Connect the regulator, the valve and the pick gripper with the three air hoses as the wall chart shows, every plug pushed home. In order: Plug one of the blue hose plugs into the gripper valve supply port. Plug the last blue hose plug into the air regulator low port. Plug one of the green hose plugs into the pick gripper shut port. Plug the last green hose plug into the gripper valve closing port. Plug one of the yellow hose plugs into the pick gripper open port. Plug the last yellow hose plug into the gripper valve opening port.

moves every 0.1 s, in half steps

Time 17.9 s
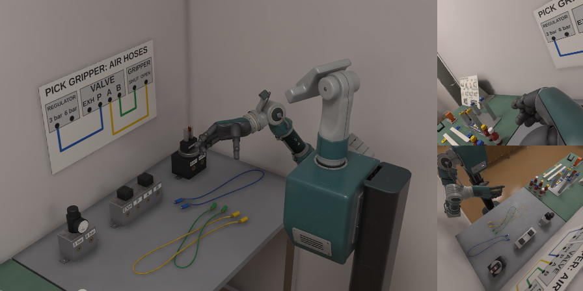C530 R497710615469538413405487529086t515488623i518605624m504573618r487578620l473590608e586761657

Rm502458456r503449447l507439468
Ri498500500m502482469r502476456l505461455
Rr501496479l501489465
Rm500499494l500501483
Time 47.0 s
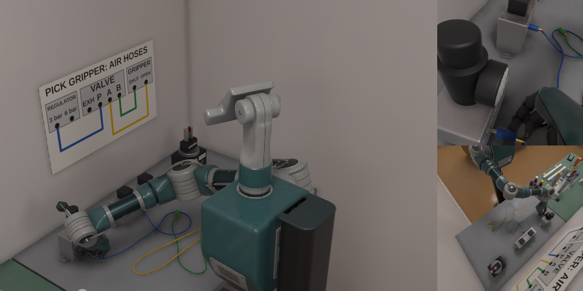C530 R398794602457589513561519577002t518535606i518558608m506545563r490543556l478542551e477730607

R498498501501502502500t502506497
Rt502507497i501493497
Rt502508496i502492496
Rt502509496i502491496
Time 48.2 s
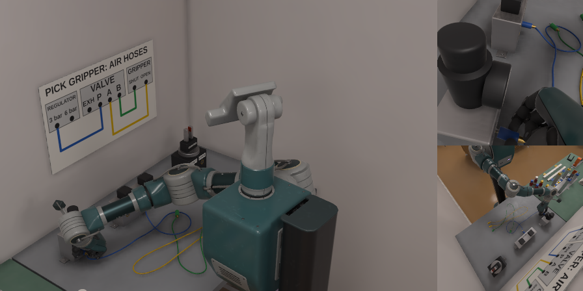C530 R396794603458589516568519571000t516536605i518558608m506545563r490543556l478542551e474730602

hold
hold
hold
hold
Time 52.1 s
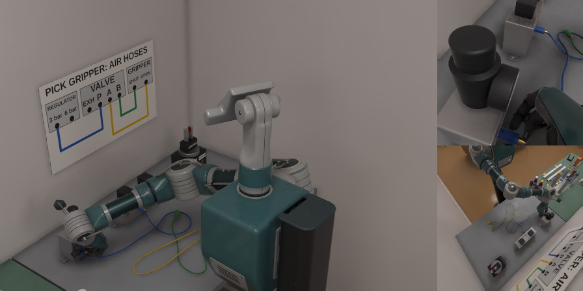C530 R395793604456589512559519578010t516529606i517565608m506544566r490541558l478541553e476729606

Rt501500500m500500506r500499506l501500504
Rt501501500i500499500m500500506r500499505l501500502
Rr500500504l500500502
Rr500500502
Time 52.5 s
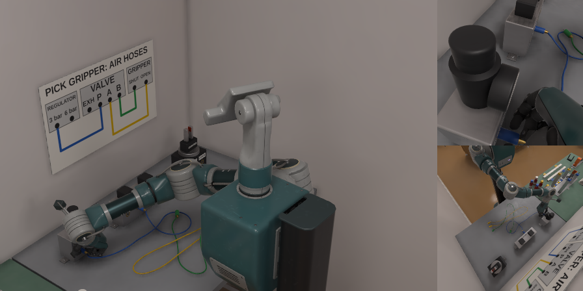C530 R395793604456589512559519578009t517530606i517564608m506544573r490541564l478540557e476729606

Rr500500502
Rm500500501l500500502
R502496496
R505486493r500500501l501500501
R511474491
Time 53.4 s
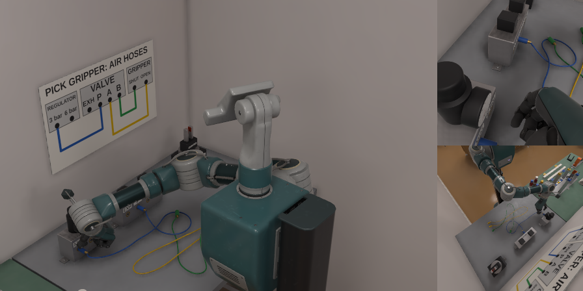C530 R404783603456589514563520575018t517524607i517570608m507544574r490540566l479539560e480725613

R568478535497524502500t497484508i498516508e536478553
R575486550495530504500i498512508e543472558
R580492559495534504500e549470559
R581492561497536502500t499497503i500502502e552460556
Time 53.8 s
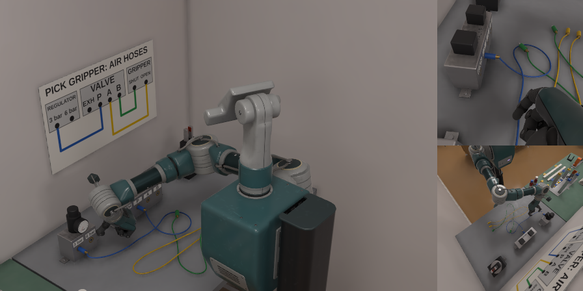C530 R420780615457588521577524558038t514510614i515584616m507544574r490540566l479539560e489719625

R581492561497536502500e550454550
R578492561495536504500t501499501e556458548
R577494559495534504500e556464542
R577496559496534501500e557478537
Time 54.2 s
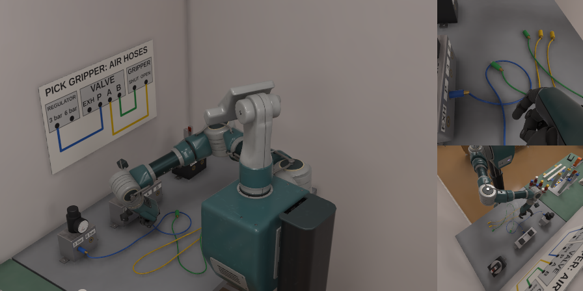C530 R437779628460587529589528536040t515509616i515585616m507544574r490540566l479539560e502710636

R576500557498534497500
R574504559498534494500
R574510559498534491500
R575514560497534487500e545492518
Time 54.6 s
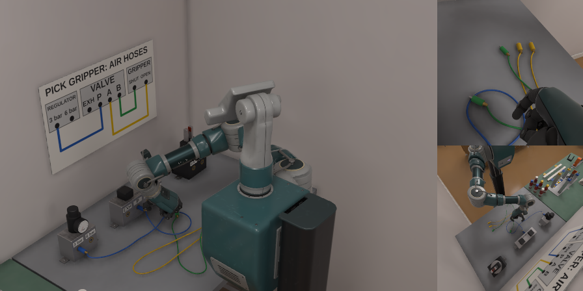C530 R454781642473589536596525512040t515509616i515585616m507544574r490540566l479539560e515710642

R574516559497534487500e537486514
R571514558499532488500e536490513
R573516557499532486500e536504510
R571514558499532486500
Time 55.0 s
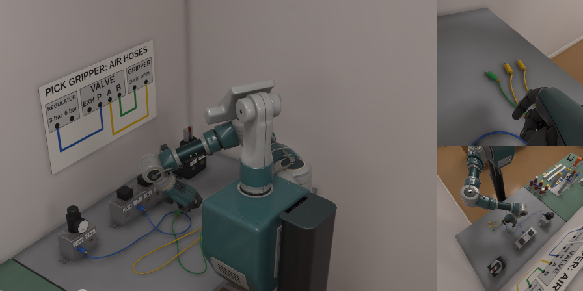C530 R471784655491592539598515487040t515509616i515585616m507544574r490540566l479539560e523708645

R570516557497532487500
R566516555499530488500
R556510545500526490500
R543508532499520493500
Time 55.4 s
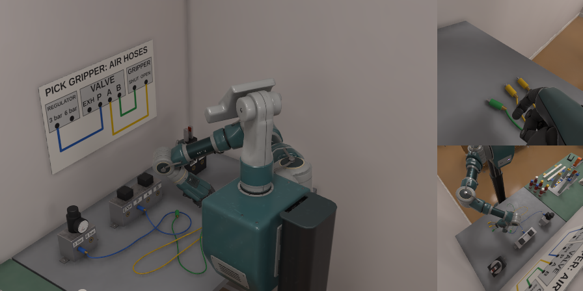C530 R485788666506592538594507467040t515509616i515585616m507544574r490540566l479539560e530710646

R522504515499510496500
hold
R500498497
hold
hold
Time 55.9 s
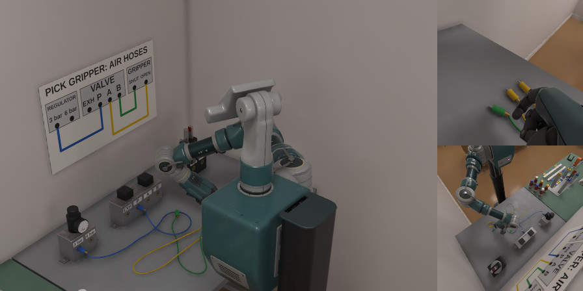C530 R487788668508593537593506464040t515509616i515585616m507544574r490540566l479539560e531711646

hold
hold
R498496497
hold
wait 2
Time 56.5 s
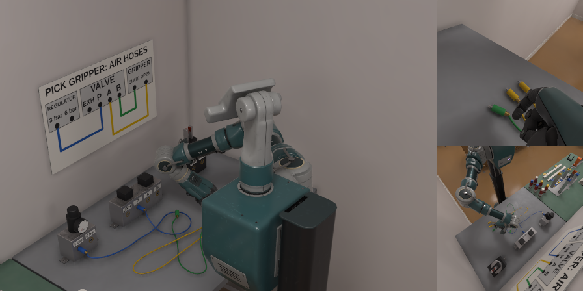C530 R487788668508593537593506464040t515509616i515585616m507544574r490540566l479539560e531711646

R514508499
R528516501
R541524503500498500500
R545528505500496500500
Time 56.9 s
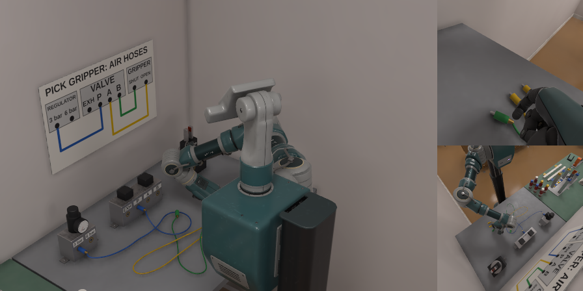C530 R493792669508593537594506465040t515509616i515585616m507544574r490540566l479539560e535712647

R542528505
R532526502500498500500
R518526501
R509524498
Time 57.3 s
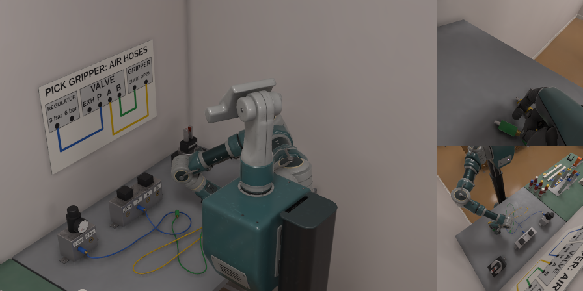C530 R499798670508593537594506466040t515509616i515585616m507544574r490540566l479539560e540714647

R503520498
R500516497
hold
Ri499500501
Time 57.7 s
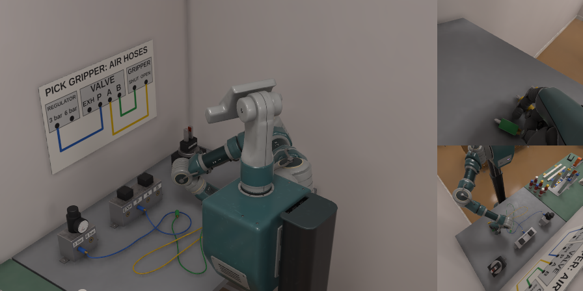C530 R499800670508593537594505466040t515509616i516584615m507544574r490540566l479539560e539715647

hold
Ri498500502
R499508498t500503496i499497497
R496510501t500504500i499496500
R493510501t501511499i501488498m500500498r500500498l500501498
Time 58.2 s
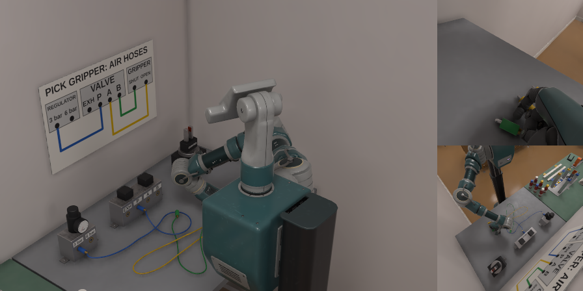C530 R499800670509593537594504466037t515512614i515583613m507544574r490540566l479539560e538715647

R493510501t501521496i502479495m500500497r500500497l500500497
R498514501t503531489i505470488m500500497
R506512498t502530488i504475487m500500497r500500497l501500497
R511504494t500490496i498510500m500500502r500500502l500500502
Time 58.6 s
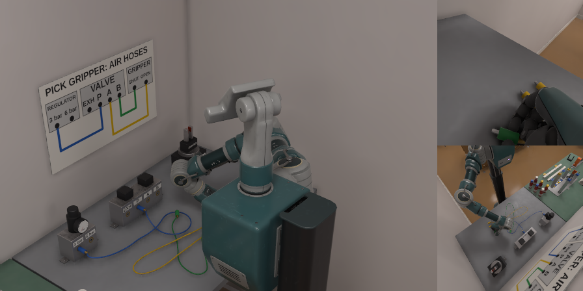C530 R498802671508593537594505467001t518535607i518559606m507544571r490540563l479539557e538716646

R509500493t500482498i498516502r500500502l500500502
R507498492t499484498i498515502l500500503
R507500492t499496500i499507502m500500502r500500501
R508500494t499504500r500500501
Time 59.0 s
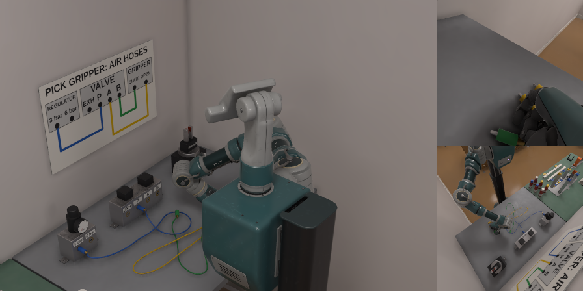C530 R500802669508593537594506467023t517520606i517572607m507544574r490540565l479539559e539716647

Rt500504501
Ri499501501
hold
hold
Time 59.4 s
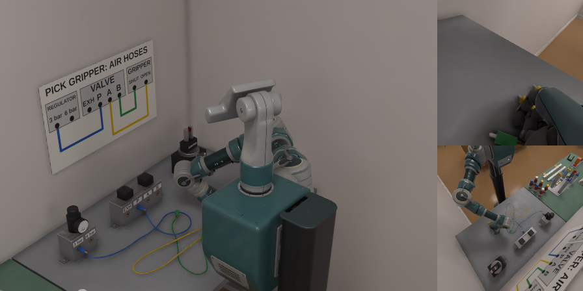C530 R501802669508593537594505467018t517524606i517571607m507544575r490540566l479539559e540716647

R496502498501484502500t500503500i500496501
R493504501501470502500t500500499i500499500
R493504501501476502500t500503499i501495499m500500498r500500499l500500499
Rt500507497i501492497m500500497r500500497l500500497
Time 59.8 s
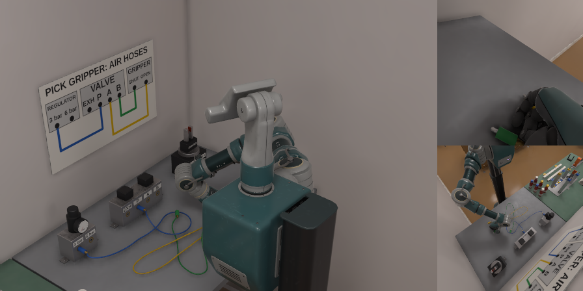C530 R500802670502593538598506481015t517526606i517568606m507544574r490540565l479539559e541715647

R497504500500498500500t501510497i502490497m500500497l501500497
Rt501509498i501492498m500500497r500500497
Rt501507499i501495500m500500497r500500497l501501498
Ri500496500m500500497l500500498
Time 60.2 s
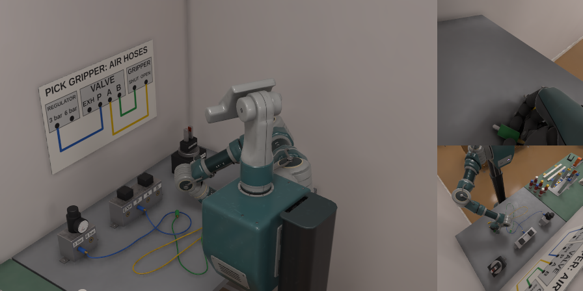C530 R499803670502593538598506481002t518535604i519560605m507544570r490540561l479540555e540715647

Rt501505498i501495499m500500497r500500497l500500498
Rt501506498i501493499m500500497r500500497l500500498
Rt500508497i501492498m500500497l500501498
R500498497m500500497r499501498l500501498
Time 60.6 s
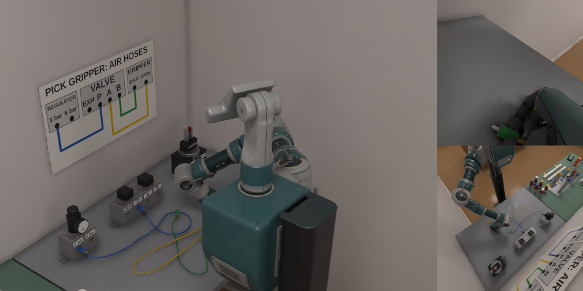C530 R499803670502593538598506481001t518536604i518559606m507544566r491540558l479540553e540715647

R500488500501498502500t500509497i501491497m500500497r499501498
R499476506500494503500m500501498l500501499
R500462516499486506500t501506498i501494498m500501498r500501498l500501499
R501456527500476510500t501503499i501497499m500501499l500501499
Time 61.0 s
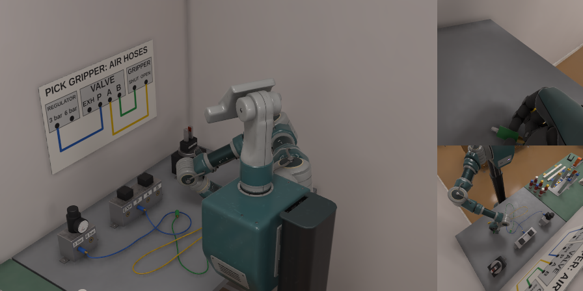C530 R499797672496593537599509489001t517536605i518559607m507545563r490541556l478541551e544712647

R499454541500464516500r500502499
R498456555499454521500
R498458562499450521500i500496498
R498466562499448518500
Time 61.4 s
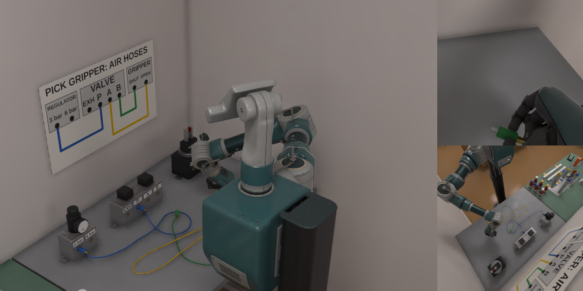C530 R498788685471591531595523522002t518535606i518559608m507545563r490543556l478542551e558706647

R498480562501448512500t501505498i501495497e548482493
R498494562502448506500t501506497i502494497
R498510562504446499500t501508496i502493496
R500524561506446495500i501492496
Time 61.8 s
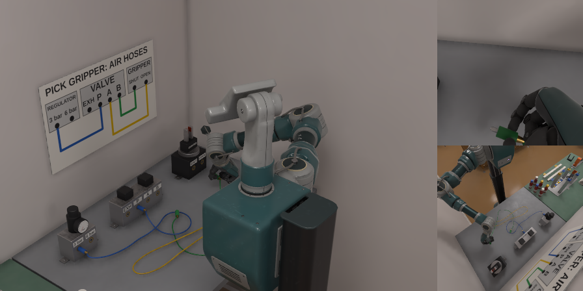C530 R497788698460590518578524557001t518536605i519559607m507545563r490543556l478542551e566704645

R499528557505450493500t501509495i501491495
R497524551505458493500
R494516538505470496500t501510495i501490495
R493510526503480498500
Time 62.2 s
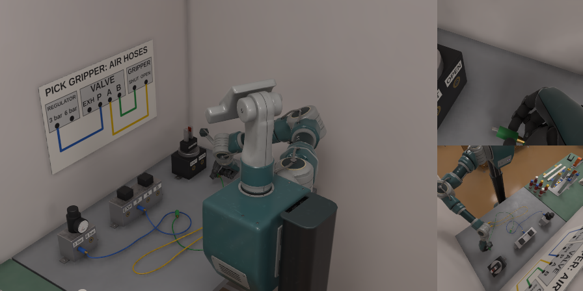C530 R496793708460591509560519577001t517536605i518559607m507545563r490543556l478542551e564706645

R491504515
R491502505t501507497i501493497
R494500499t501504499i501496498
hold
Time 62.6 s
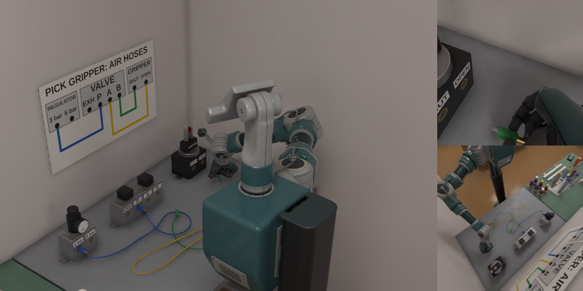C530 R495794710460591508558519579001t517535606i518559608m507545563r490543556l478542551e562707646

hold
hold
R485498504500498500500
R470498513501496502500
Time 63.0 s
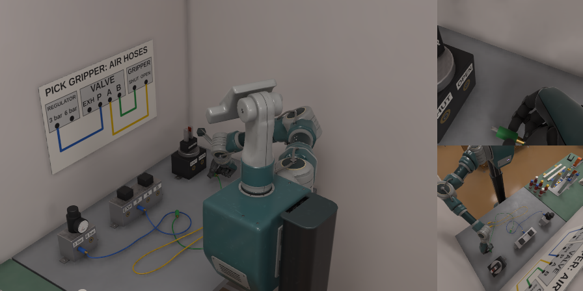C530 R493794711459591508558519579002t518535606i519559608m507545563r490543556l478542551e561707646

R456500519
R455500520503498500500
R460498517
R468496515500498500500
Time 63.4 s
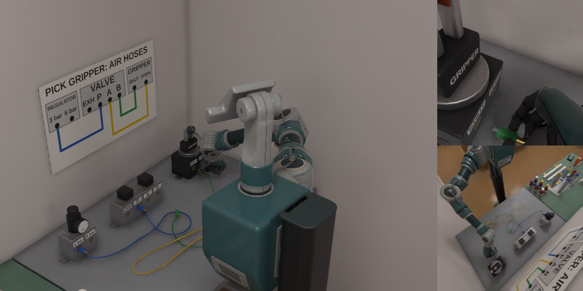C530 R484794716459591508556518581002t518535606i519559608m507545563r490543556l478542551e552709647

R477496510
R483498508501500502500
R487498506501504502500
R486496501500506500500
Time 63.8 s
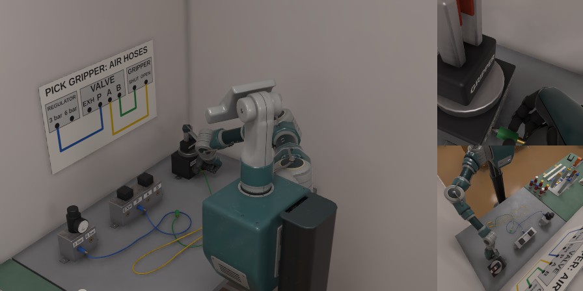C530 R480794718459591508557519580002t517535606i519559607m507545563r490543556l478542551e547710647

R492496499
Rt501506497i501495498
Rt501507496i501494497
Rt501508496i501493497
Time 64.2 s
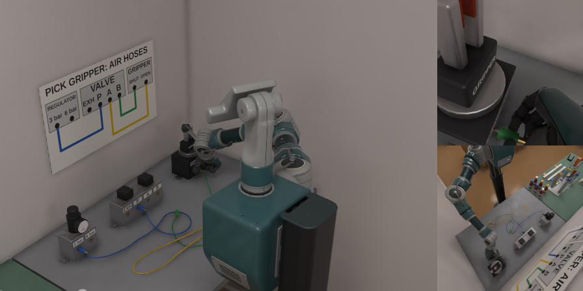C530 R480794719459591508558519579001t517536605i519559607m507545563r490543556l478542551e545710647

Rt501509496i501492496
Rt502510495i502491495
R495496497t503513493i503488493
R487496500500504500500t504521487i504480487m500500501r500500501l500500501
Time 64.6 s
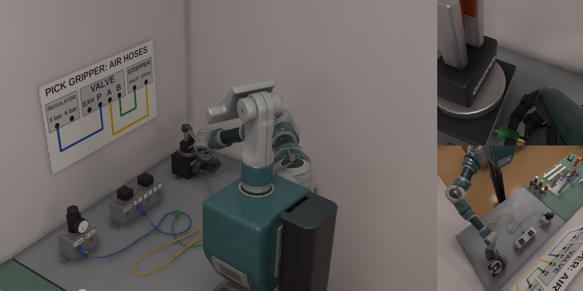C530 R480794719459591509559519579001t517536605i521559608m507545563r490543556l478542551e545710647

R480494503501508502500t505525482i504476482
R474492503501508502500
R472492504502508499500t507525482i505475481r500500499l501500499
R474494505501506502500m500500499
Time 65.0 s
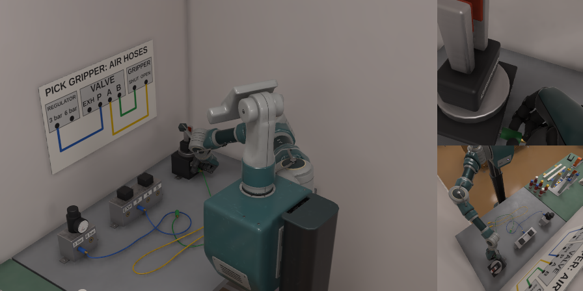C530 R478794720460591512564518574000t514538605i518559608m507545564r490543556l478542551e540711647

R475492507501504502500
R480494503
hold
hold
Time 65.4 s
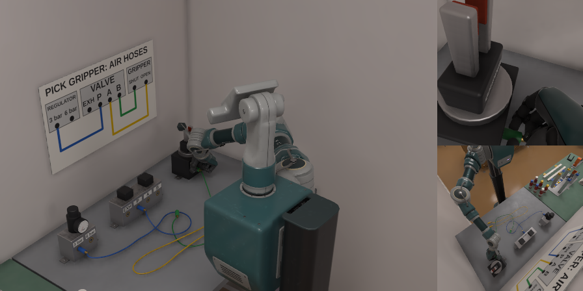C530 R477794720461591513566518573000t514538605i518560608m507545563r490543556l478542551e538712647

R496496498501488502500
R508496494501478502500
R509498493500482500500
R508498491500490500500
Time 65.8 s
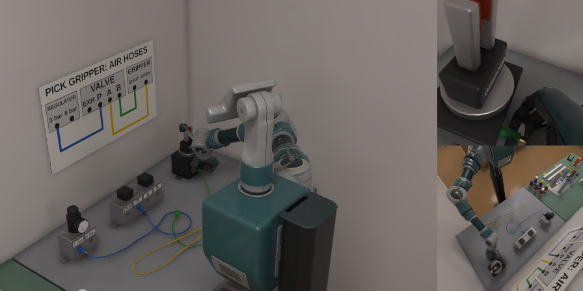C530 R478794720459591509557518580000t516538605i518559608m507545563r490543556l478542551e543711648

hold
R502496493500498500500
hold
R503496495
hold
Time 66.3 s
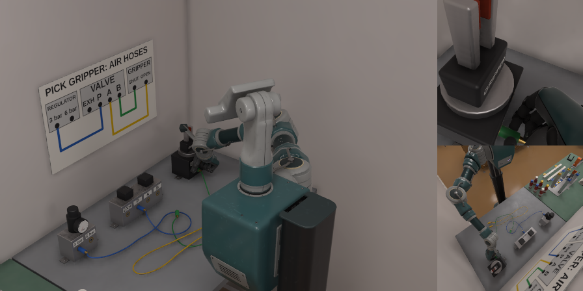C530 R478794719459591508556519581000t517538605i518559608m507545563r490543556l478542551e544710648

hold
R502496496 B500500500
hold
hold
Rt503525482i506475481
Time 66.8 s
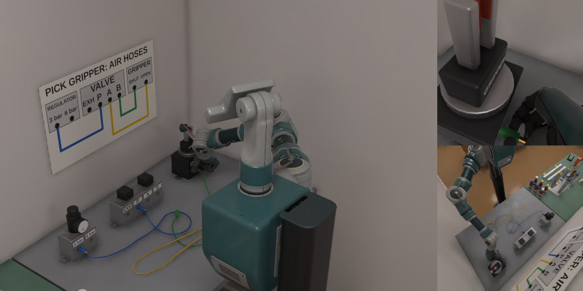C530 R478794719459591508556519581000t517538605i518559608m507545563r490543556l478542551e544711648

R500498497
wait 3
Rt502518488i504481488
Rt500506497i501493497
Rt500499500i500501500
Rt500499500
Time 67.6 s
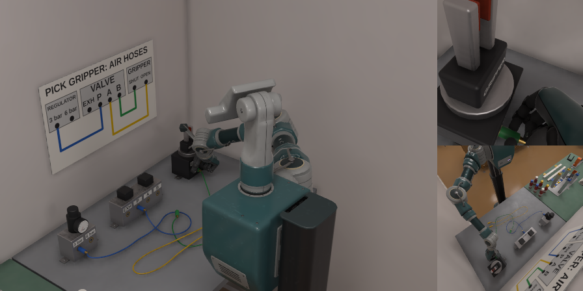C530 R478794719459591508556518581002t516536606i518561608m507545563r490543556l478542551e544711648

Rt501498500i500502500
Rt501498500i500502500
Rt500494501i499504499m500499502r500499502l500499501
Rt500494501m500499506r500499504l500499504
Ri500501500m500500507l500498506
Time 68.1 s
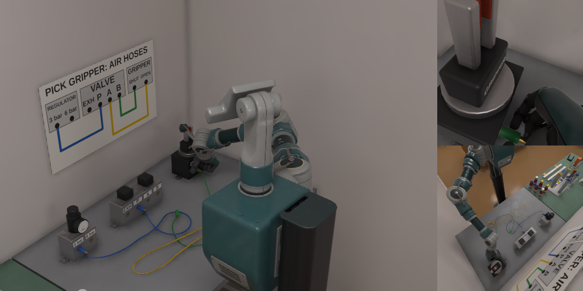C530 R478794719459591508556518581008t517531606i518565607m507544565r490542558l478541552e544711648

Rt501499500m500500506r500499506
Rm500500506l500500502
Rr500499505l500500502
Rr500500502
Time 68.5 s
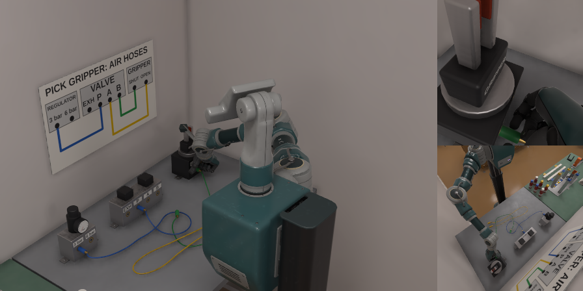C530 R478794719459591508556518581009t518530606i518564608m507544573r490541564l478540557e544711648

Rr500500502
Rl501500501
Rl501500501
hold
R501496494l500499501
R502496493
hold
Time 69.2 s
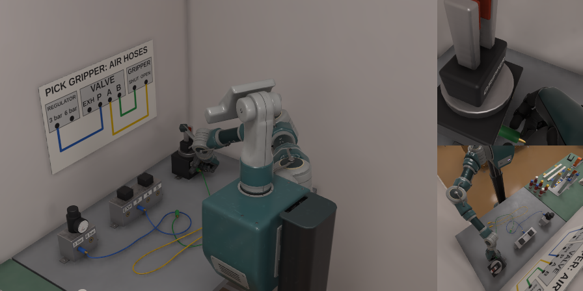C530 R478794719459591508556518581009t518530606i518564608m507544574r490540566l479539559e544711648

hold
hold
R503488495
R510474490
R516460485
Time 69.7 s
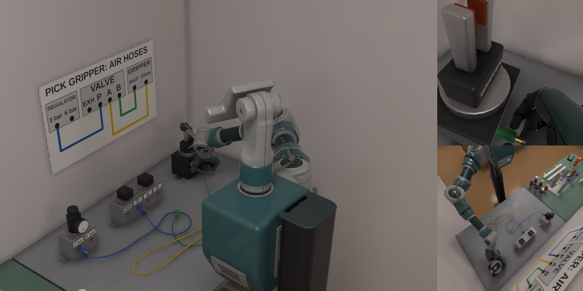C530 R479791719459591508556518581009t518530606i518564608m507544574r490541566l478539559e546709648

R517456476498502501500t500497500i500502500
R511458466498508501500
R506464452498514501500
R496472440497522502500
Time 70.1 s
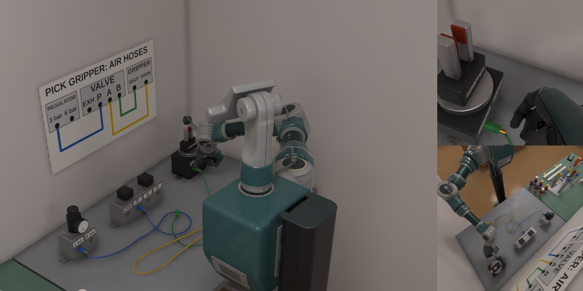C530 R481783712458590510560519577013t518528606i518566608m507544574r490541566l478539559e554705647

R487480431498528504500
R481486424498532504500
R475488420495534504500
R474492421495534504500
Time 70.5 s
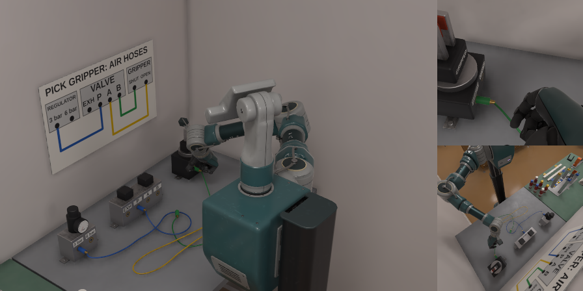C530 R478779697459589518576523561013t518527606i518566608m507544574r490540566l478539559e553703648

R475494423497532502500e462494504
R475502423499532498500
R473508424501532494500
R473518424501532489500
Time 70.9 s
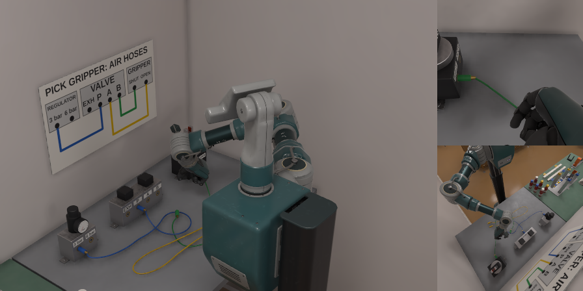C530 R472780681464589527588523541013t518527606i518566608m507544574r490541566l478539559e543703648

R473522427503532488500
R474524429503530488500
R476524430502530486500
R477524432502530486500
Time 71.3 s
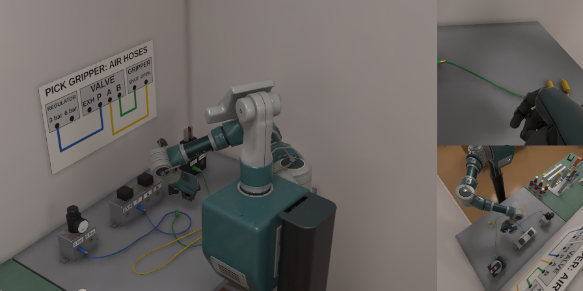C530 R467785667480591535597514519013t518527606i518566608m507544574r490541566l478539559e526708646

R476524435503528488500
R481522444503524488500
R485516456503518490500e447512478
R493506475502510496500e470500488
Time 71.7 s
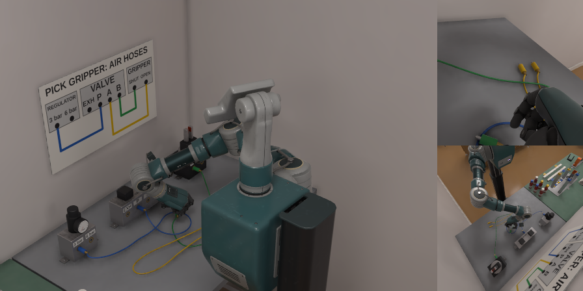C530 R463790655495592540600505502013t518527606i518566608m507544574r490540566l478539559e513713641

R498500491
hold
hold
hold
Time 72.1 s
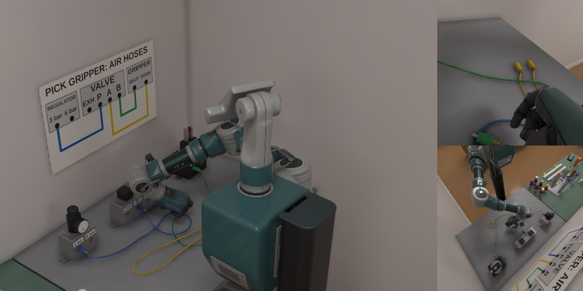C530 R463790655496592540600505500013t518527606i518566608m507544574r490541566l478539559e512712641

hold
hold
R499500498
hold
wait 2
